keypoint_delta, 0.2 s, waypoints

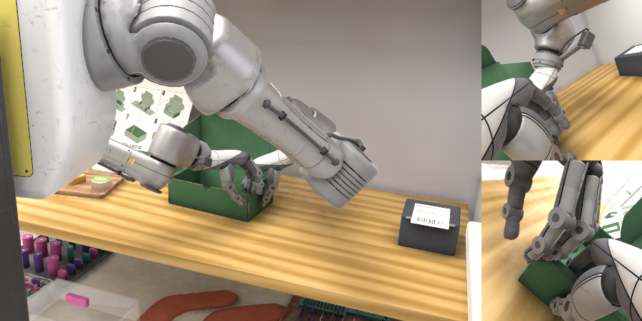R 64 509 1211, -6 100 2, -94 -7 32, 5, tips 18 45 133, 25 67 135, 7 66 134, -11 63 130. L 33 459 1134, 43 90 8, -66 37 -66, 32, tips 15 -27 134, 25 -75 135, 7 -75 135, -11 -77 130. Base. Camera 540, 1 31 95, 100 -3 0

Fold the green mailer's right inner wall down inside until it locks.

R501500501493499502502500498t495523489i498487495m499494497r500496499 L502510503496501493497504493t500501500i500500500m499500500r498505503 B500500500
